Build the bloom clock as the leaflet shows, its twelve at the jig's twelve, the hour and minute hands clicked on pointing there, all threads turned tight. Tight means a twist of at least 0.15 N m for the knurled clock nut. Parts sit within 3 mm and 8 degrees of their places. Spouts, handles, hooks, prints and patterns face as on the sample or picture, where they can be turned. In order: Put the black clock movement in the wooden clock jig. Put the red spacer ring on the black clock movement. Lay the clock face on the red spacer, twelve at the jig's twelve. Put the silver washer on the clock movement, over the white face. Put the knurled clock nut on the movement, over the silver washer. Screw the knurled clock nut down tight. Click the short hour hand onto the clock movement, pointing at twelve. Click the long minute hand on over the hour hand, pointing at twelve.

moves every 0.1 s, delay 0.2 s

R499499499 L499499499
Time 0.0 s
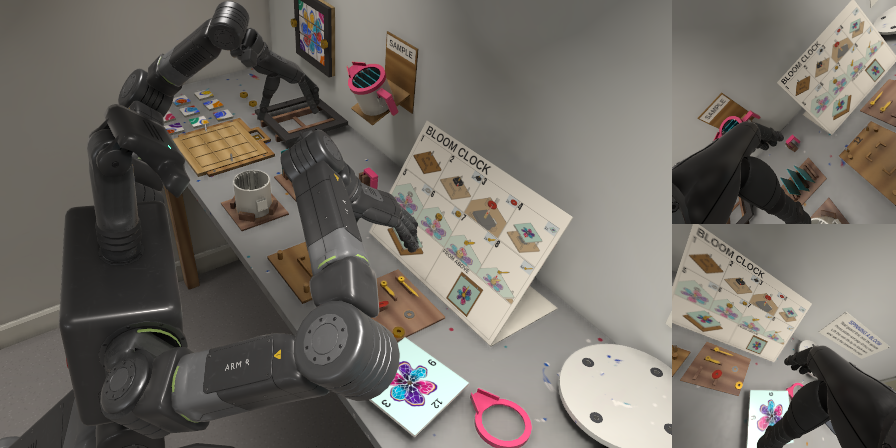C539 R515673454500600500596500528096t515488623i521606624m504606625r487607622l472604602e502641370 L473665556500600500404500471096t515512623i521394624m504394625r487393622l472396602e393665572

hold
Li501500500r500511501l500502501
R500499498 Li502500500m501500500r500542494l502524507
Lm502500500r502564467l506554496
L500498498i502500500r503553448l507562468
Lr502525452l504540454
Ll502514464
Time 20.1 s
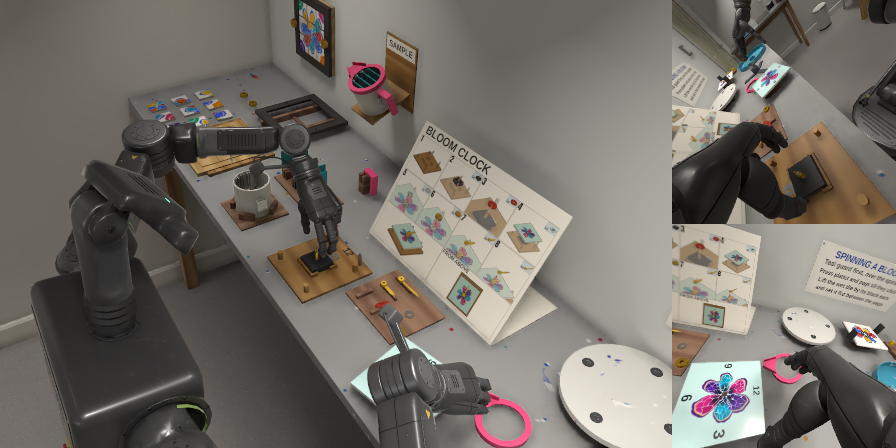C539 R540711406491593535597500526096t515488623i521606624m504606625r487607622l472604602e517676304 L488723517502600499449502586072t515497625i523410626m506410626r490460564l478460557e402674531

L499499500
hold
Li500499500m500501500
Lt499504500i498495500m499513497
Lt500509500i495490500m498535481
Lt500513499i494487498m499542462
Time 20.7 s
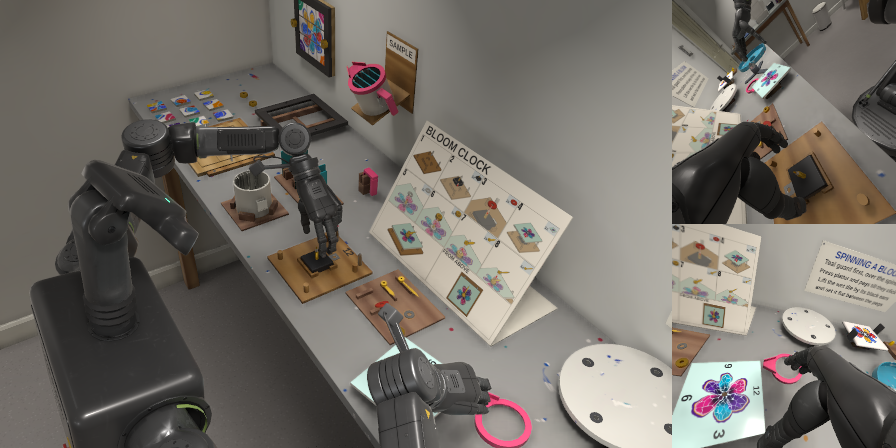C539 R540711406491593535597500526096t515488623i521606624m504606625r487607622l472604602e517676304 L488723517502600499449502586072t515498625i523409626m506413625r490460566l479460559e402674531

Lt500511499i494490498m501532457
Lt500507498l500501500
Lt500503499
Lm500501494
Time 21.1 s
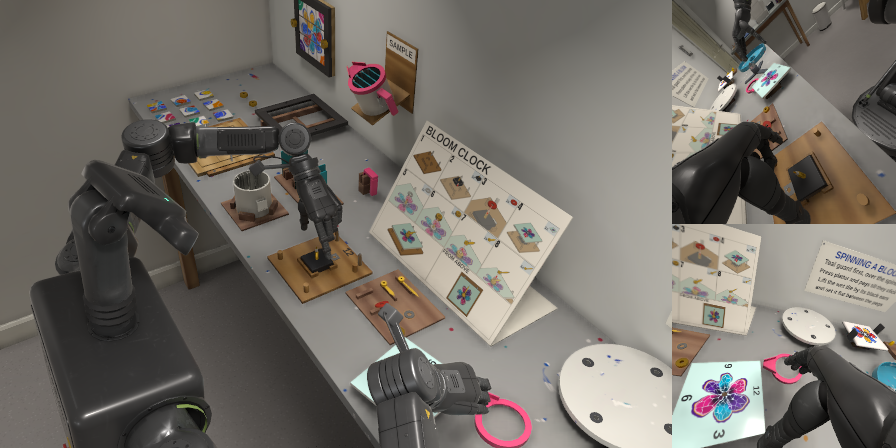C539 R540711406491593535597500526096t515488623i521606624m504606625r487607622l472604602e517676304 L488723517502600499449502586071t515512623i516394624m506456581r490460566l479461559e402674531

Lm500500496
L500499498t500491502i499505502
L502499497500498500500t500485502i499510502
L504500495500497500500i500511501m500500499
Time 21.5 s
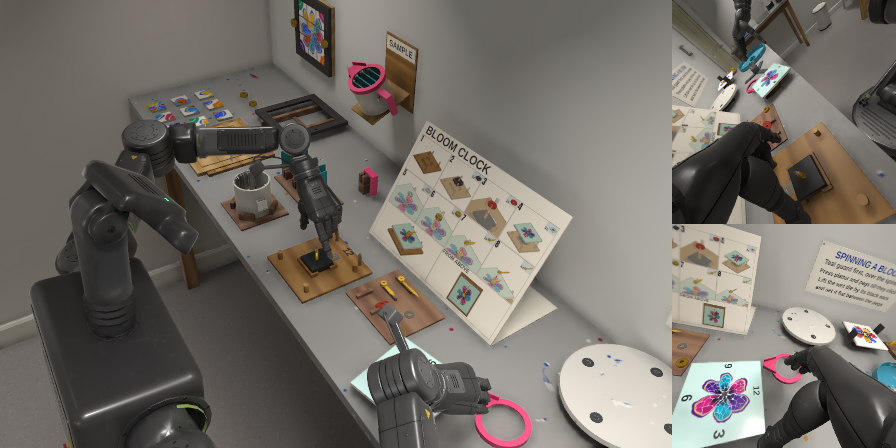C539 R540711406491593535597500526096t515488623i521606624m504606625r487607622l472604602e517676304 L488723517502600499449502586070t515511623i515395624m506457575r490460566l478461559e402674531

L505500493500495501500t500491500i500512498
L507501491500493501500i500510493
L509501490500491501500i500512486
L511501488499488501500t500501497i501511484
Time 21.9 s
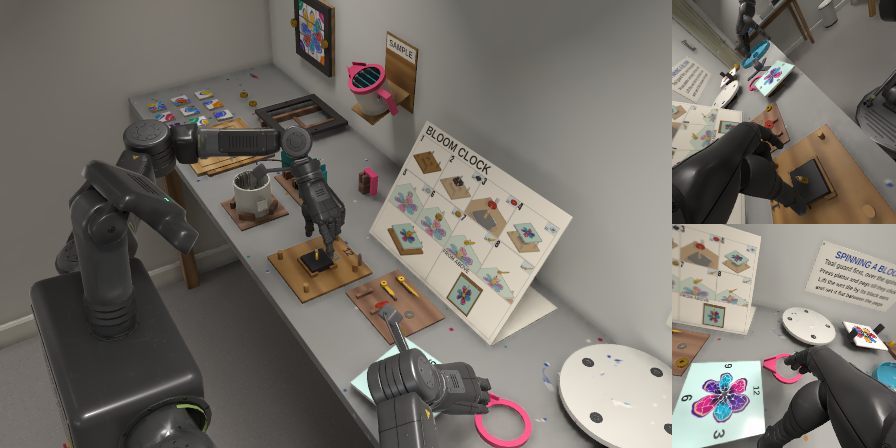C539 R540711406491593535597500526096t515488623i521606624m504606625r487607622l472604602e517676304 L491724514501600499443501582046t515496626i515412623m506457574r490460566l478461559e403673531

L514501485499485501500t500496494i501510489e504494499
L516502482499483501500t501490486i501503495e507491498
L518503481499482501500t501489484i501503499
L520503479499480501500t500490487i500502500
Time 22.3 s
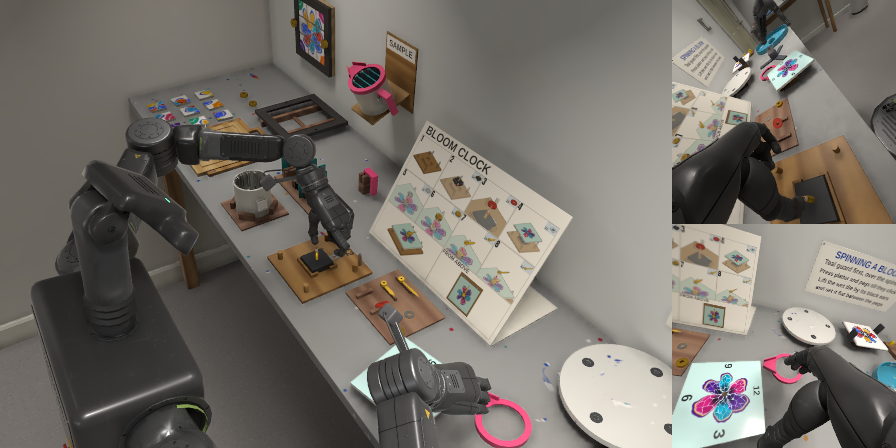C539 R540711406491593535597500526096t515488623i521606624m504606625r487607622l472604602e517676304 L497725509499600498428501570036t516491620i516424608m506457574r490460566l478461559e405671531

L521505478498478502500t499497501i500504499
R499499500 L523503477498477502500t499492502i501511496m500500498r500500498l501499498
Re501500500 L522504478498477501500t500498498i500499500m500499500r501500500l501500500e520482492
L520503479498479501500t501500495i500497501r500500501l500500501e520480491
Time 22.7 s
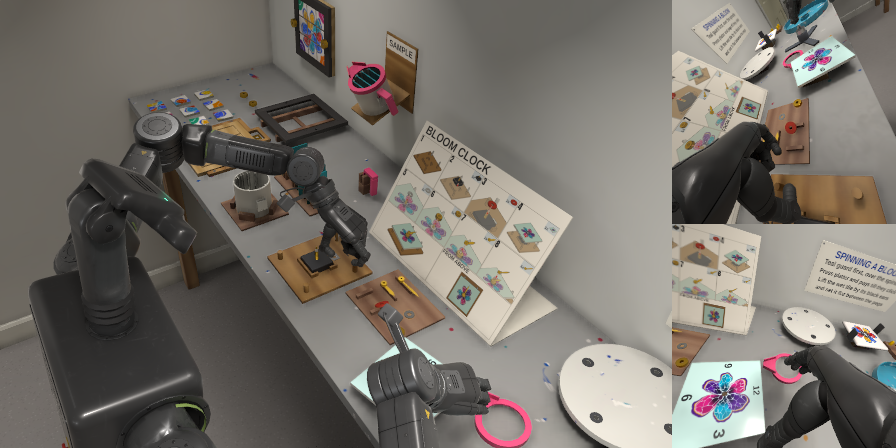C539 R540711406491593535597500526096t515488623i521606624m504606625r487607622l472604602e517676304 L506727500497600495411500545025t515482612i517429607m506457574r490460566l479461559e411668529

L519503480498479501500i499494502m500500501r500500501e523481489
L518501482498481501500t501500499e521479488
Re500503499 L515505483498483501500
L513505486498485500500
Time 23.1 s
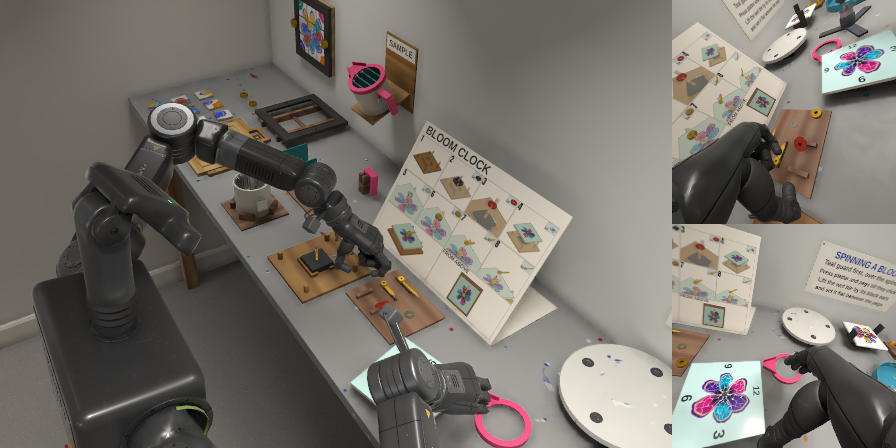C539 R540710406491593535597500526096t515488623i521606624m504606625r487607622l472604602e517675303 L515729491497600491401499515025t517481607i517426607m506456574r490460566l478461560e420659525

L511505488498486500500e515497493
L510504490499488500500e513504496
L508505491499490500500e513502495
L506505493499493500500
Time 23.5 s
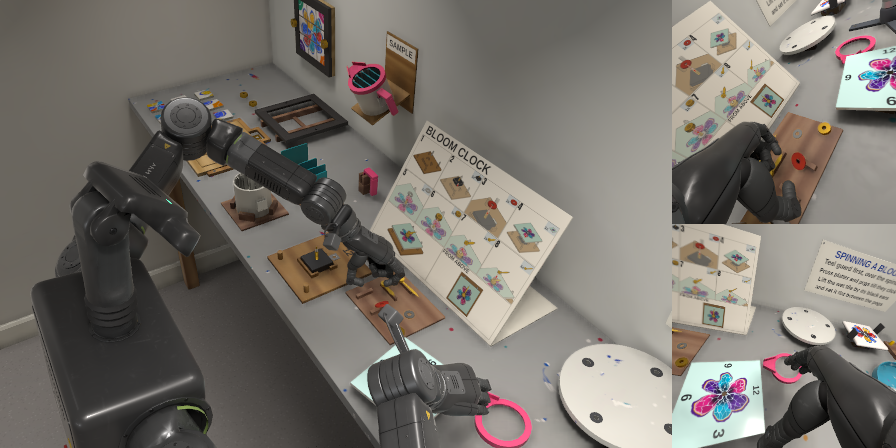C539 R540711406491593535597500526096t515488623i521606624m504606625r487607622l472604602e517676304 L520731486499599489400498498024t517480607i516426607m506456574r490460566l478461560e427657521

L503505495499496500500
L501505497500498500500
L501504499500498500500
L500503500
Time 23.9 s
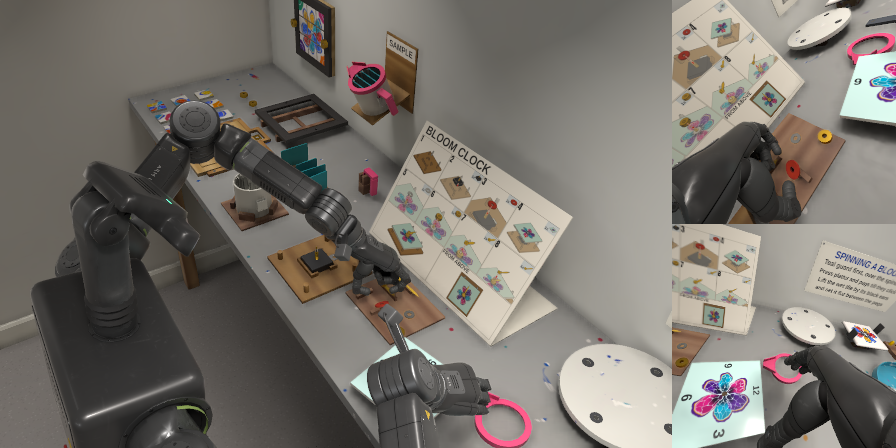C539 R540711406491593535597500526096t515488623i521606624m504606625r487607622l472604602e517676304 L522734484499599488400498491024t517480607i516426607m506456574r490460566l478461560e431657520

L499502500
hold
hold
hold
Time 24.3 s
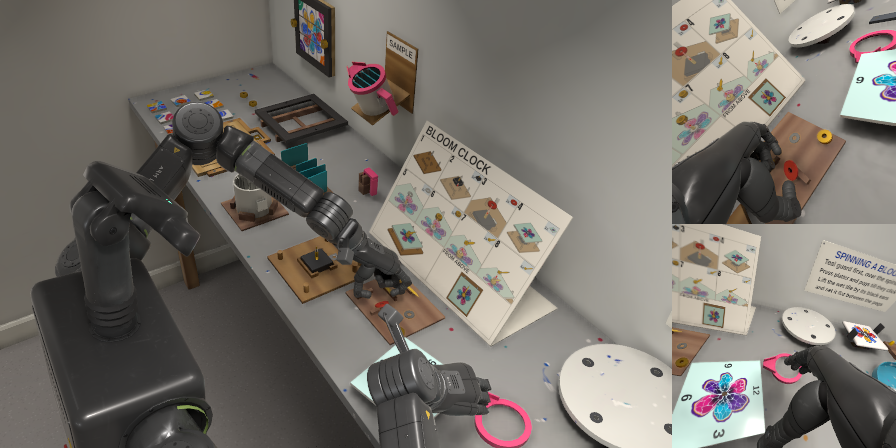C539 R540711406491593535597500526096t515488623i521606624m504606625r487607622l472604602e517676304 L522735483499599488401498490024t517480607i516426607m506456574r490460566l478461560e432658519

L500504501
L502509502
L502513502
L501512502
L499509501
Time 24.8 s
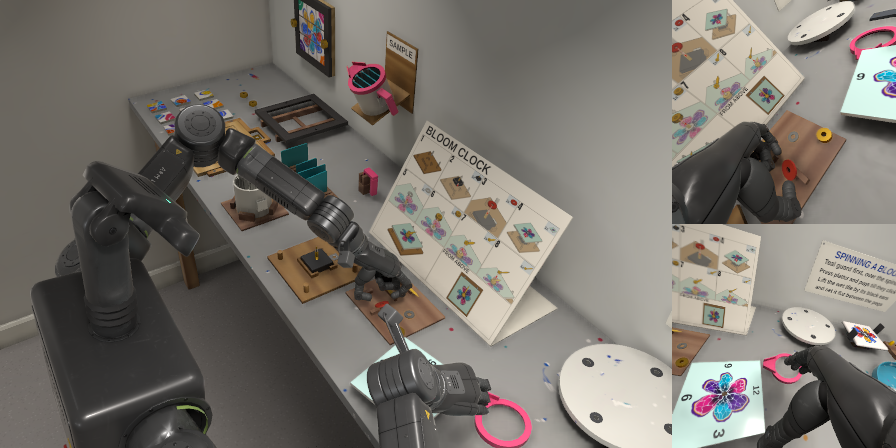C539 R540711406491593535597500526096t515488623i521606624m504606625r487607622l472604602e517676304 L523738484499599488401498490024t517480607i516426607m506456574r490460566l478461560e433660519

L499504500
hold
L499499500
hold
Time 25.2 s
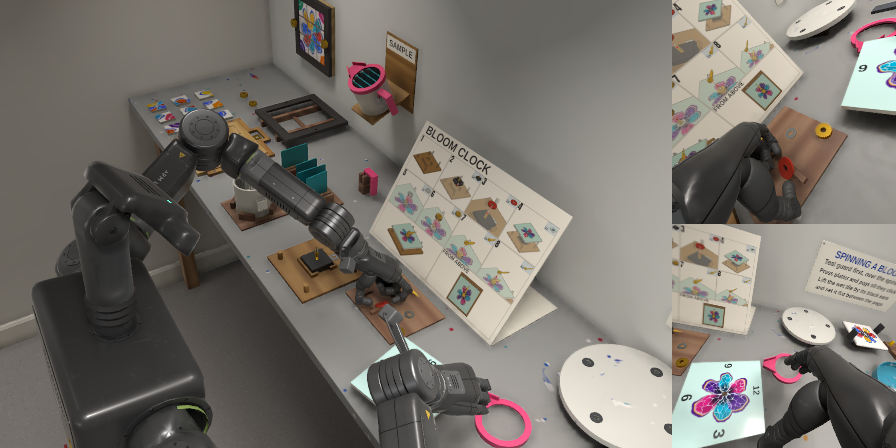C539 R540711406491593535597500526096t515488623i521606624m504606625r487607622l472604602e517676304 L523741484499599488401498490024t517480607i516426607m506456574r490460566l478461560e434661520

hold
hold
hold
L498499501
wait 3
Lt500494499i500505500
hold
hold
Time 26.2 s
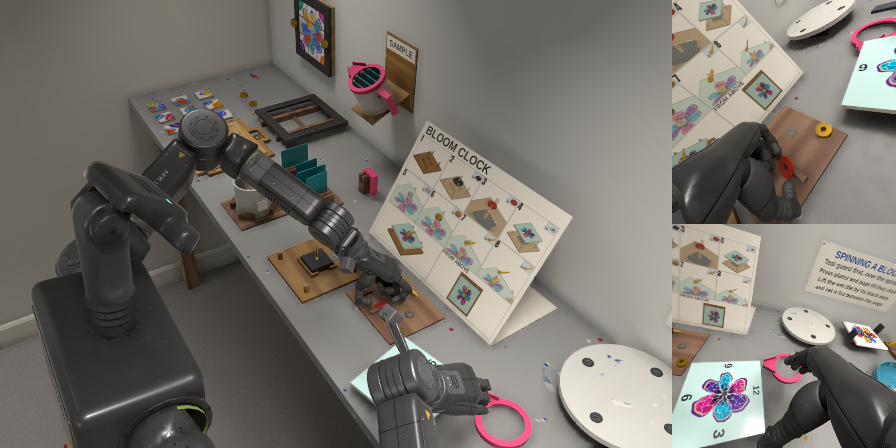C539 R540711406491593535597500526096t515488623i521606624m504606625r487607622l472604602e517676304 L523741484499599488401498490022t517479607i516427607m506456574r490460566l478461560e433662520

Lt500498500i500505500
Li500505500
Lt500499500
Lt501498500i501505500
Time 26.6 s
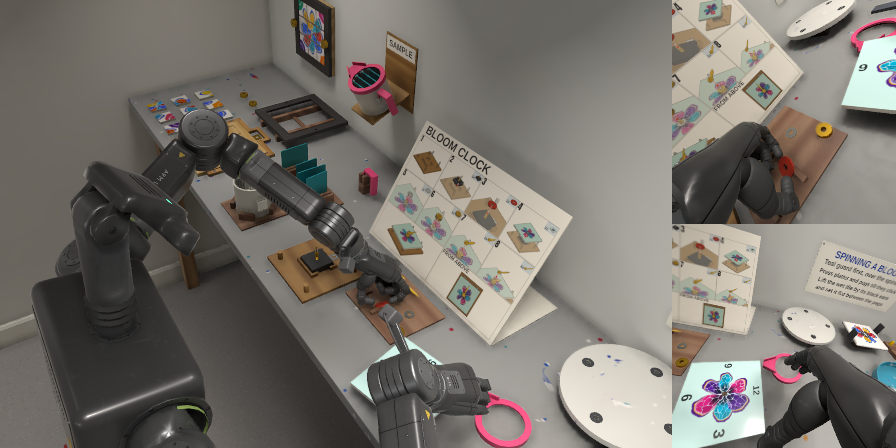C539 R540711406491593535597500526096t515488623i521606624m504606625r487607622l472604602e517676304 L523741484499599488401498490014t517474606i517433608m506457574r490460566l478461560e433662520

Lt501497500i501505500
Lt501496500i501505500
Li500505500
Lt500497500i500505500
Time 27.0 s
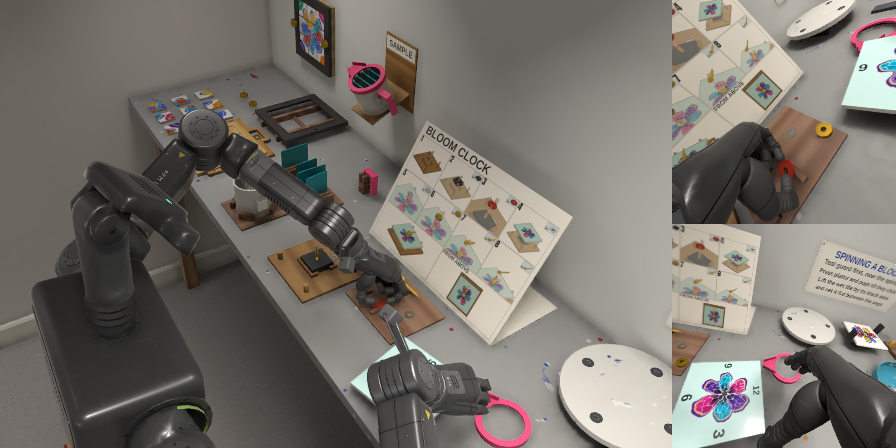C539 R540711406491593535597500526096t515488623i521606624m504606625r487607622l472604602e517676304 L523741484499599488401498490008t518471606i518439608m506457574r490460566l478461560e433662520

Lt500497500i501505500
Lt500497500i501505500
Lt500496500i501505500
Lt500496500i500505500
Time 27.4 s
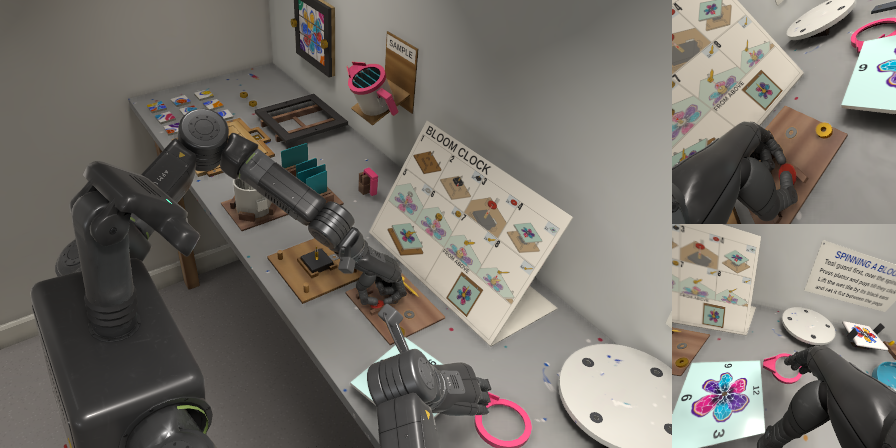C539 R540711406491593535597500526096t515488623i521606624m504606625r487607622l472604602e517676304 L523741484499599488401498490001t518467606i519445608m506457574r490460566l478461560e433662520

Li500501499
Lt500497500
Lt500497500
Lt500496500i500499500
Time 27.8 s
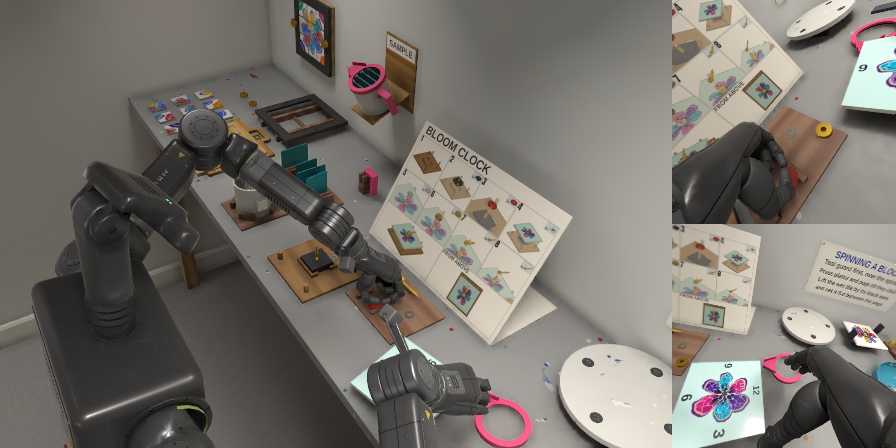C539 R540711406491593535597500526096t515488623i521606624m504606625r487607622l472604602e517676304 L523741484499599488401498490000t518463606i519447607m506457574r490460566l478461560e433661520

hold
L499499500t500496501
L499497500t500501500i500501500
L499495500t500499499i500503499m500500499r500500498l501500499
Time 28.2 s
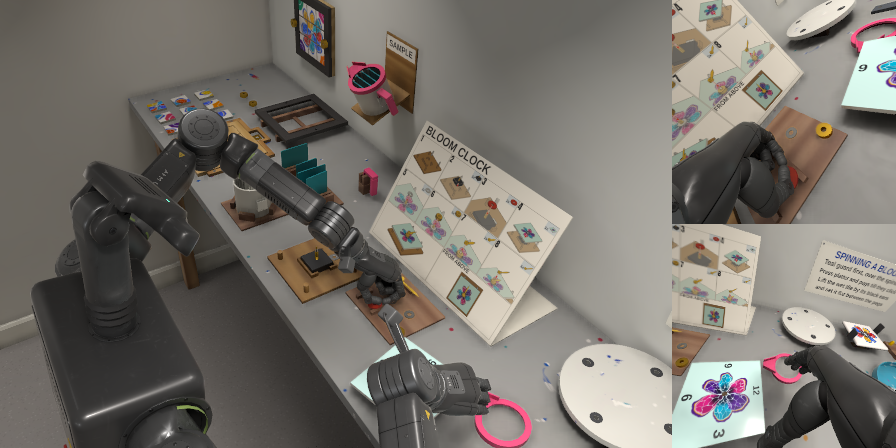C539 R540711406491593535597500526096t515488623i521606624m504606625r487607622l472604602e517676304 L523741484499599488401498490000t518459606i519446608m506457574r490460566l478461560e433661520

L499493500t501496497i501506497m500500497r500500497l501500497
L499493500t501494497i501506497r500500497
L499494500t500497498i500503498m500500497r500500497l501500497
L499496500t500499500i500501500m500500497r500500497l501500497
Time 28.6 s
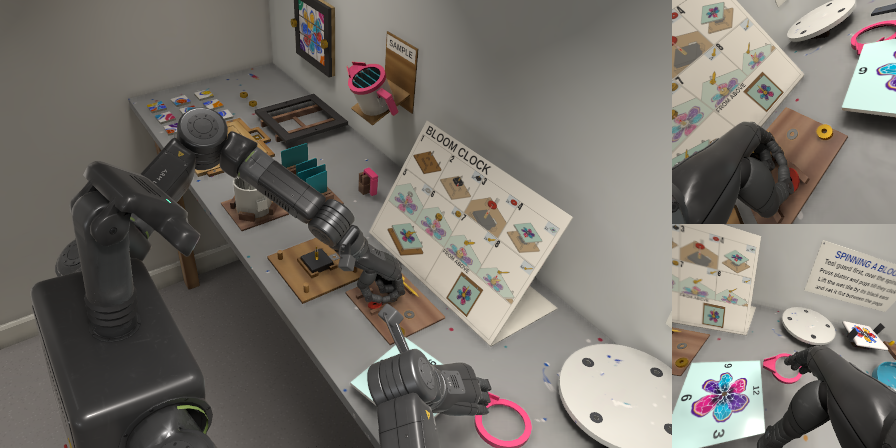C539 R540711406491593535597500526096t515488623i521606624m504606625r487607622l472604602e517676304 L523739484499599488401498490000t518459606i520448607m506457572r490460564l479461558e433661520

L499497500m500500497r500500497
Lt500499500m500500497r500499498l500499499
L499498500t500499499
hold
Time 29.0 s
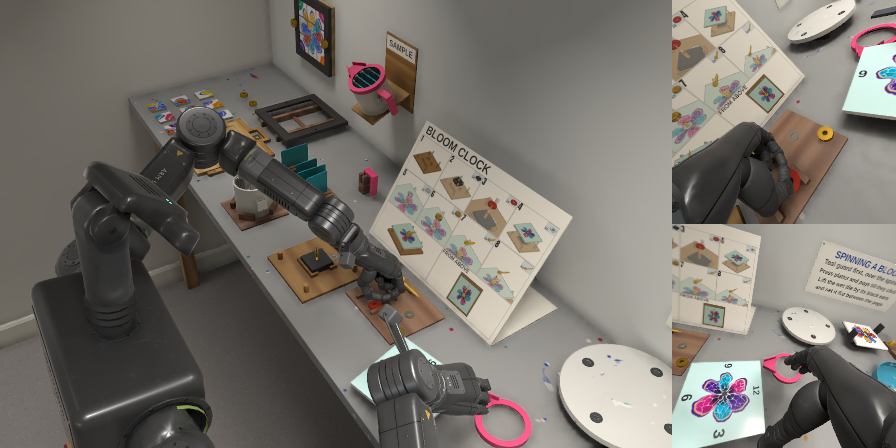C539 R540711406491593535597500526096t515488623i521606624m504606625r487607622l472604602e517676304 L523738484499599488401498490000t518459606i519448608m506456568r490460561l479461555e433660520

Lm500500501
Lt500498499i500502499m500500501
hold
L497499501498500499500t500503501i499496500m500500502r500500501l500500501
L495499502496499497500t500511502i498486501m500501503r500500502l500500502
L492499503492497495500t499518500i497480500m500501504e486506509
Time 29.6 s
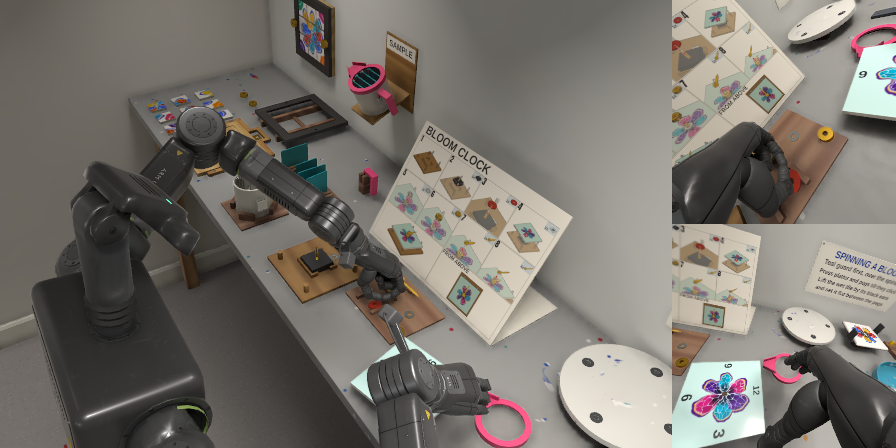C539 R540711406491593535597500526096t515488623i521606624m504606625r487607622l472604602e517676304 L523738484500599486401499490000t517461606i519446608m506457569r490459561l479460555e432660520

L490498503489496494500t499516501i498483500m500501503r500500502e480507511
L489498504488496494500t499511499m500499503r500500502l500500502
L490498503489496494500t500506500
L493499502491497495500m500499502r500500502l500500502
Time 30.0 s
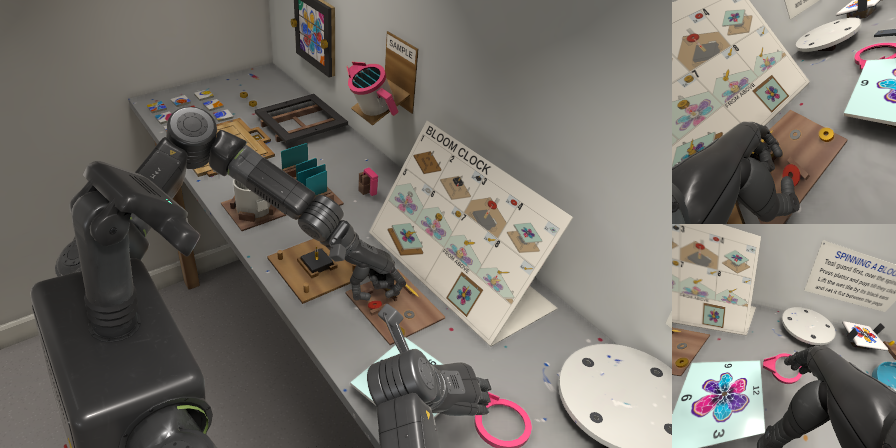C539 R540711406491593535597500526096t515488623i521606624m504606625r487607622l472604602e517676304 L520737485508596474401504485020t516477607i517427608m506458573r490459563l479460557e425663524

L495499501494498497500t500501500r500500502
L496499501496499498500
Ll500501501
hold
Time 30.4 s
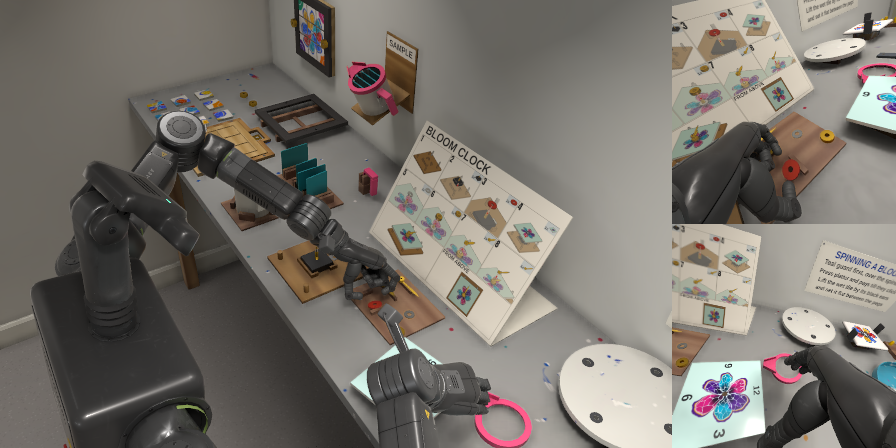C539 R540711406491593535597500526096t515488623i521606624m504606625r487607622l472604602e517676304 L518737485514593465402508481024t517480607i516426608m506457574r490459565l479460559e420667527

hold
L501503499500500499500
L503507498499500499500
L503510497
L503509497499500499500
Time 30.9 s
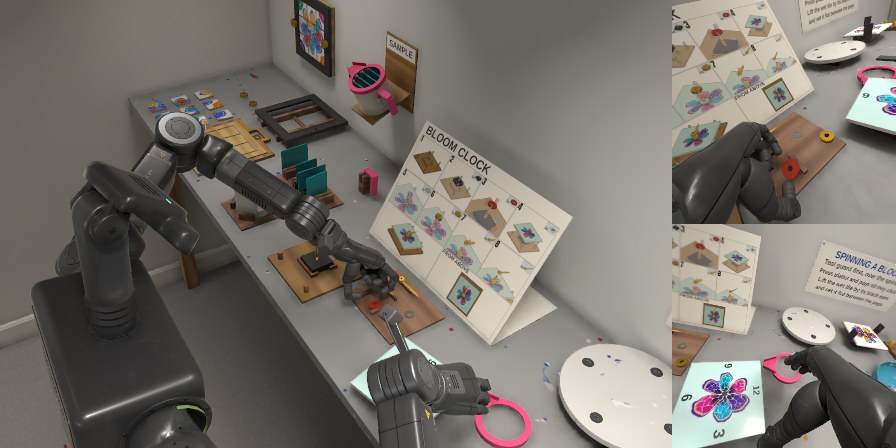C539 R540711406491593535597500526096t515488623i521606624m504606625r487607622l472604602e517676304 L518738485515592464402508481023t517480606i516426608m506457574r490459566l478461560e420668527

L501506497
L500502498
L499500499
hold
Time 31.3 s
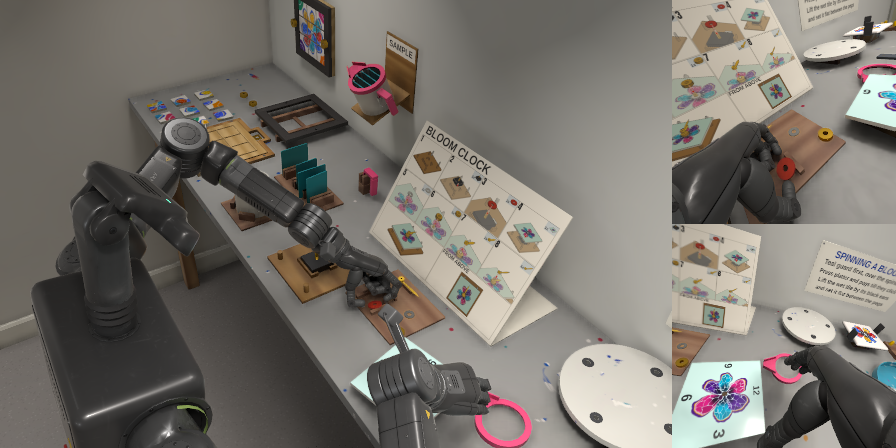C539 R540711406491593535597500526096t515488623i521606624m504606625r487607622l472604602e517676304 L520742484515592463402509481023t517480606i516426608m506457574r490459566l478461560e421671527

hold
Lt501495500
hold
hold
Lt500497500
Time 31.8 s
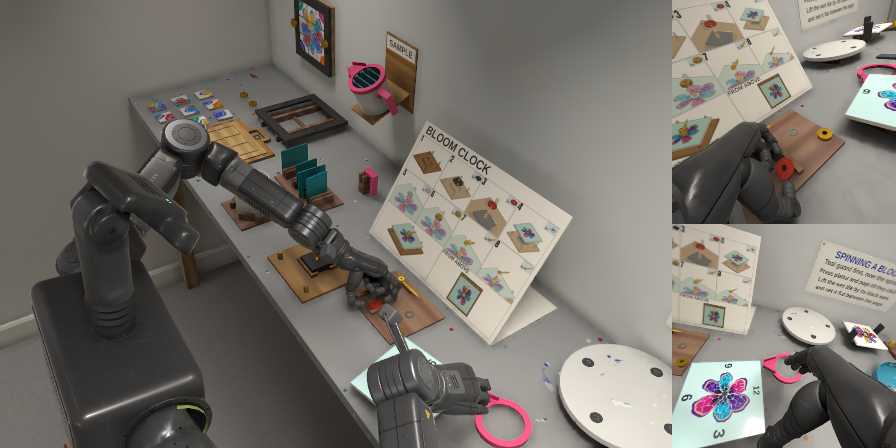C539 R540711406491593535597500526096t515488623i521606624m504606625r487607622l472604602e517676304 L520742484515592463402509481020t517477607i516426608m506457574r490459566l478461560e421671527

hold
Lt499500500
Lt499502499i500503499m500500499l501500499
Lt500500499i501505499m500500497r500500498l501499498
Lt500497499i501507498r500500497l501500497
Lm500500497l501500497
Lt501496499i501507498m500500497r500500497l500500497
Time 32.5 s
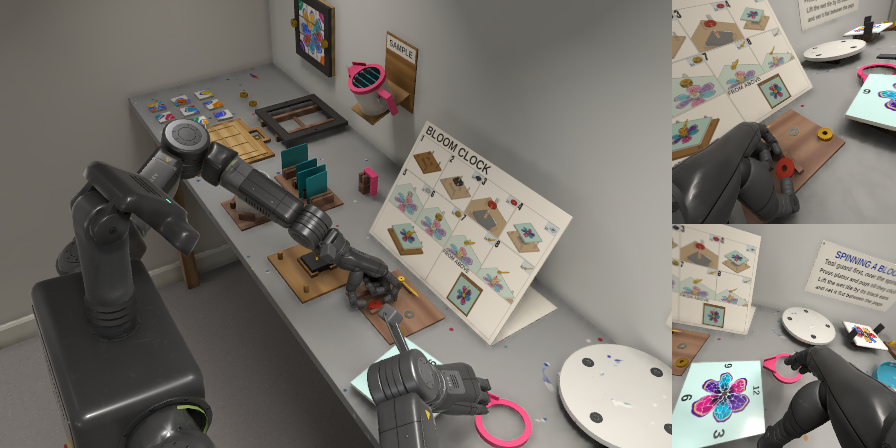C539 R540711406491593535597500526096t515488623i521606624m504606625r487607622l472604602e517676304 L520742484515592463402509481017t517474606i517427608m506456572r490459564l479461558e422671527

Li501507498m500500497r500500497
Lm500500497l500500498
Lt500497500i500504500m500500497r500500497l500499498
Lt500497500i500503500m500500497l501499498
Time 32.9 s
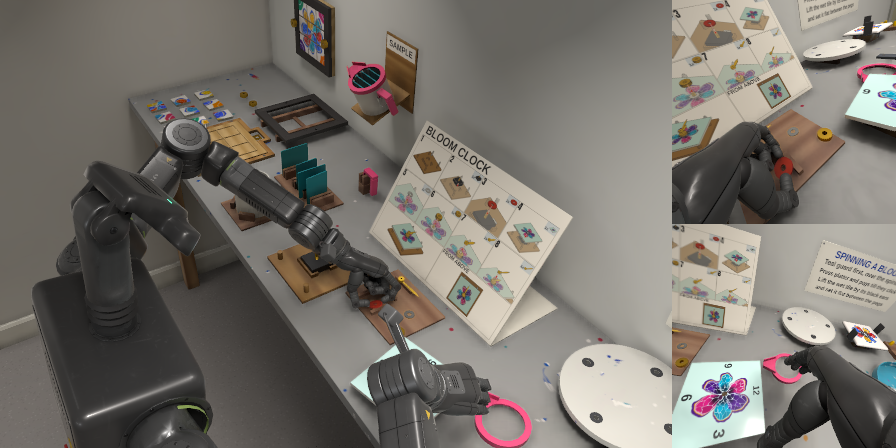C539 R540711406491593535597500526096t515488623i521606624m504606625r487607622l472604602e517676303 L520742484515592463402509481010t518470605i518434606m506456569r491460561l479461555e421671527

Lt500500502i500502502m500500507r500500506l500500505
Lt500499502i499498502l500501506
Lt500498501
hold
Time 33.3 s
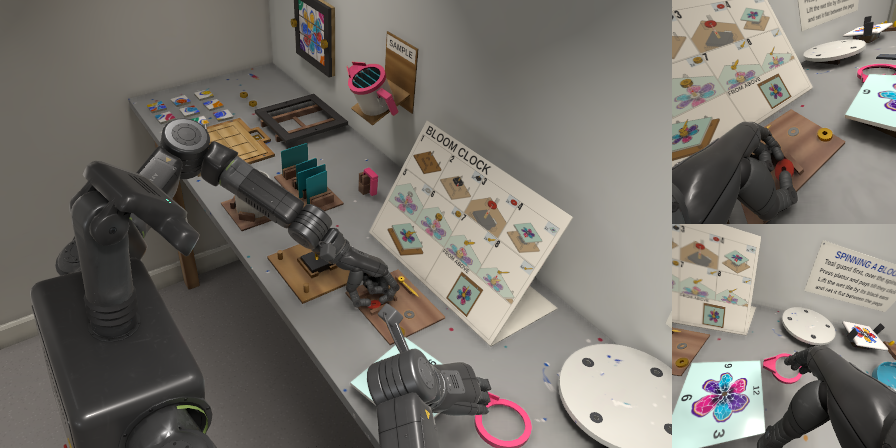C539 R540711406491593535597500526096t515488623i521606624m504606625r487607622l472604602e517676304 L520741484516592463402509481006t517468606i518436607m506457573r491460565l479461559e421671527

Lt500497500
hold
Lt500498500
hold
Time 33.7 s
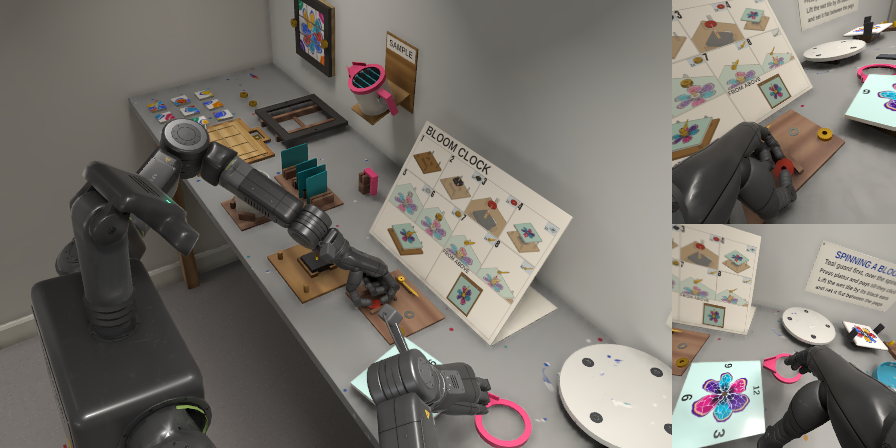C539 R540711406491593535597500526096t515488623i521606624m504606625r487607622l472604602e518676304 L520742484515592463402509481005t517465606i517434608m506456575r491460566l479461560e421671527

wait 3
Lt500503500i500502499m500500499
Lt500500499i501505498m500500497r499500498l500500498
Lt500498498i501507497r500500497l501500497
Lt501496499m500500497
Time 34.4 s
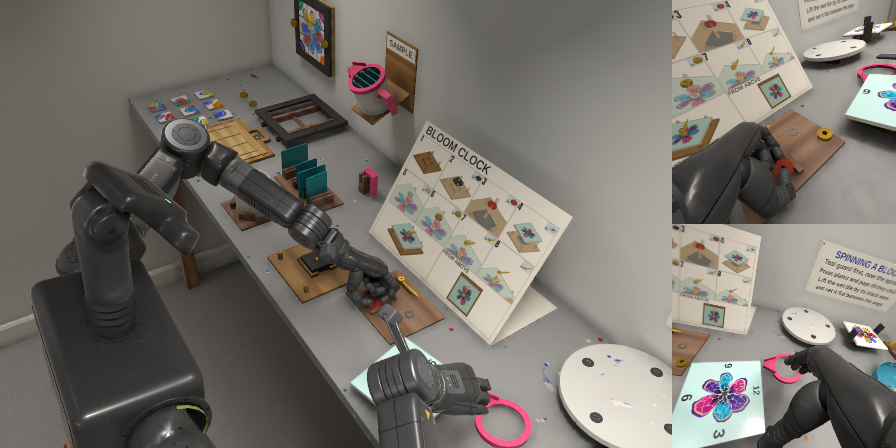C539 R540711406491593535597500526096t515488623i521606624m504606625r487607622l472604602e518676304 L520742484515592463402509481004t518465605i517434608m506456574r491460566l479461559e421671527

L499498500m500500497r500500497l501499497
L499496500i500502500m500500497r500500497
L499494500t500498500i500502500m500500497l500500498
L499493500t500501501i500500501m500500497r500500497l500500498
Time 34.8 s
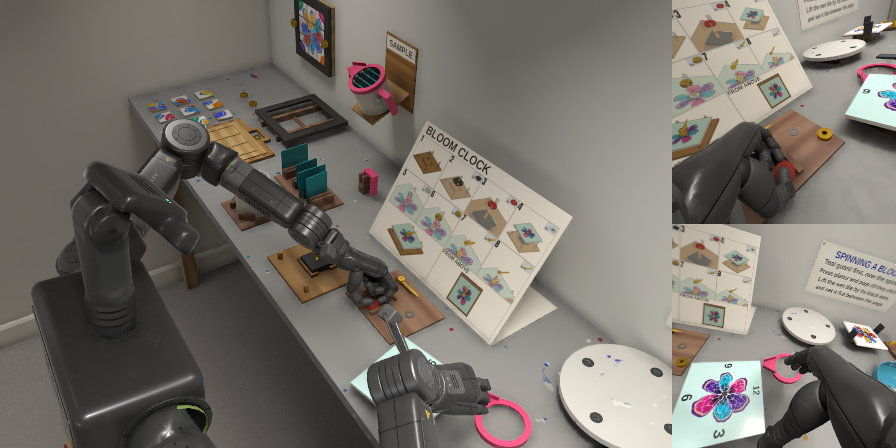C539 R540711406491593535597500526096t515488623i521606624m504606625r487607622l472604602e517676304 L520742484515592463402509481000t518462604i518440605m506456570r490460562l479460556e421671527

L499494500m500500497l500500498
L499495500i500500501m500499498r499499498
L499496500t500499500i500501500l500499499
L499496500r499498499
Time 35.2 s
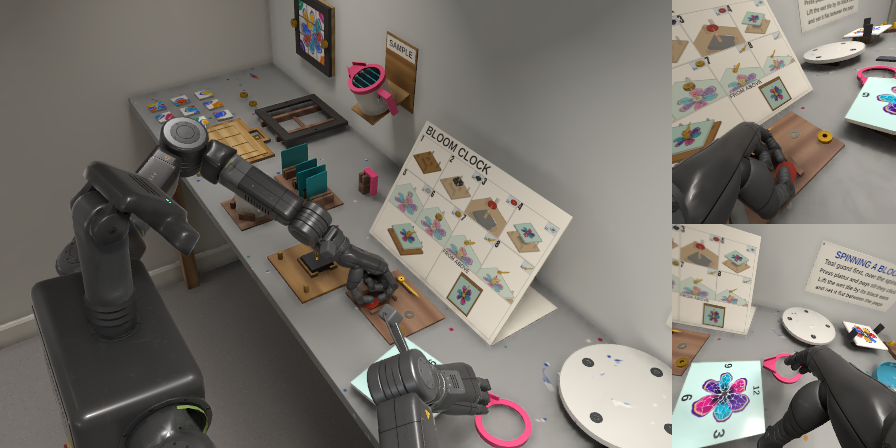C539 R540711406491593535597500526096t515488623i521606624m504606625r487607622l472604602e517676304 L520740484515592463402509481000t518462605i518440606m506456566r490460559l479460553e421670527

Lt499498501i500503501m500501509r500501507l500501507
Lt499498501i500503501
Lt499498501i500503501
Lt500497501i501504501
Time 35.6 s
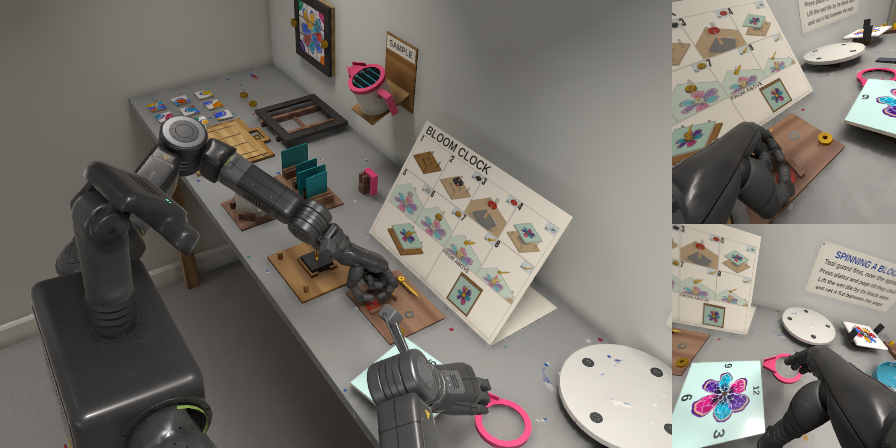C539 R540711406491593535597500526096t515488623i521606624m504606625r487607622l472604602e517676304 L520739484515592463402509481000t518461605i518442607m507457570r490460562l478460556e421669527

Lt500497500i500505500
hold
Lt500498498i500503498m500500499l501500499
Lm500500497r500499498l501500498
